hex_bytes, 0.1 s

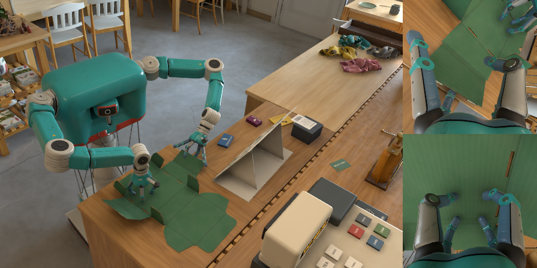R -185 1159 1024, 0 100 -1, -99 0 -12, 56, tips 0 -35 122, 38 0 122, 0 35 122, -35 0 122. L 5 1126 1218, -43 72 -54, -45 -69 -57, 68, tips 0 41 121, 92 0 112, 0 -41 121, -95 0 110. Base. Camera 1973, 3 63 78, 100 -5 0

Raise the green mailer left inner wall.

80080080080080080086E8008008008008008008008008008008008007FC8A57BB800800800754800800800800800800800800800800800800800800800
